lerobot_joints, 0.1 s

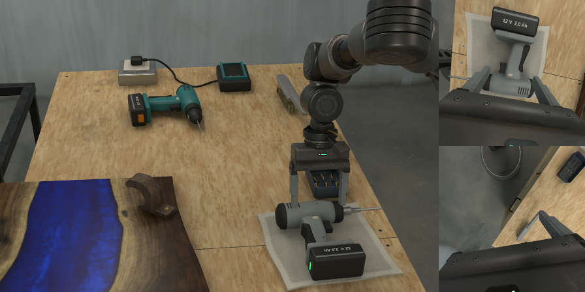R joints 156 -6 -116 96 -41 61 -155, 384 47 341, 0 0 -100, 0 100 0, 110. L joints -6 124 -15 135 -68 9 89, 241 551 101, -19 19 -96, 70 71 1, 90. Torso joints 777. Camera -240 1454 851, 54 -66 -52, -77 -64 0
{"right_j1.pos": 155.8, "right_j2.pos": -6.3, "right_j3.pos": -116.3, "right_j4.pos": 96.4, "right_j5.pos": -41.0, "right_j6.pos": 60.6, "right_j7.pos": -154.9, "right_grip.pos": 100, "left_j1.pos": -5.7, "left_j2.pos": 123.7, "left_j3.pos": -14.8, "left_j4.pos": 135.4, "left_j5.pos": -67.8, "left_j6.pos": 9.4, "left_j7.pos": 88.6, "left_grip.pos": 82, "t1.pos": 776.5}

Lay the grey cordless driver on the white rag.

{"right_j1.pos": 155.8, "right_j2.pos": -6.6, "right_j3.pos": -116.3, "right_j4.pos": 96.2, "right_j5.pos": -41.0, "right_j6.pos": 60.6, "right_j7.pos": -154.9, "right_grip.pos": 100, "left_j1.pos": -3.2, "left_j2.pos": 126.4, "left_j3.pos": -15.9, "left_j4.pos": 134.9, "left_j5.pos": -67.0, "left_j6.pos": 13.0, "left_j7.pos": 86.9, "left_grip.pos": 82, "t1.pos": 776.7}
